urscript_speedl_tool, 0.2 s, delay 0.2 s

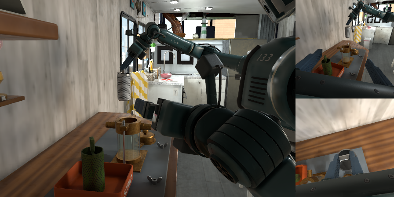R -110 62 1031, -63 77 11, 16 0 99, 25. L 41 108 411, -29 7 95, 93 26 26, 110. Base. Camera 1316, 0 20 98, 100 0 0

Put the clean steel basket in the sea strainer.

speedl(in_tool([-0.042, -0.200, -0.054, 0.01, 0.00, -0.01]), a=5) # right
rq_move(255) # right
speedl(in_tool([0.000, 0.000, 0.000, 0.00, 0.00, 0.00]), a=5) # left
rq_move(0) # left
set_base([0.000, 0.000, 0.00])
